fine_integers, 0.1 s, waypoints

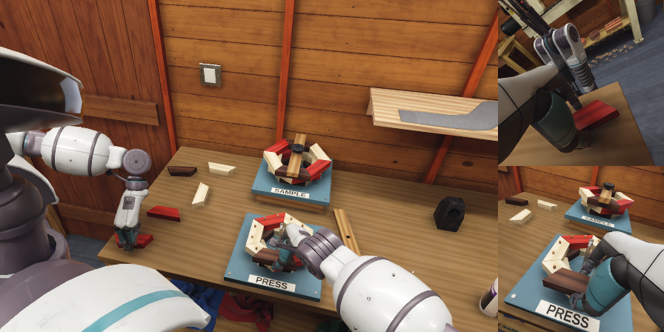R 516 -89 88, -14 34 -93, 91 41 2, 19, tips 23 31 153, 24 84 154, 9 56 78. L 324 340 25, 0 0 -100, 80 60 0, 29, tips 21 -24 153, 22 -92 155, 9 -55 93. Base. Camera 3 -376 839, 63 49 -60, 62 -78 1
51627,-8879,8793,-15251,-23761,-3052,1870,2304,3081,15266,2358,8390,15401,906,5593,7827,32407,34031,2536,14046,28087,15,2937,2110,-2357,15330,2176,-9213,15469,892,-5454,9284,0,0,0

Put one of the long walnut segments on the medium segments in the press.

51583,-8856,8350,-15239,-23730,-2951,418,2304,3180,15266,2358,8289,15401,907,5600,7888,32409,34033,2434,14047,28086,15,2254,2110,-2857,15330,2176,-8713,15469,891,-5467,9207,-28,16,-1
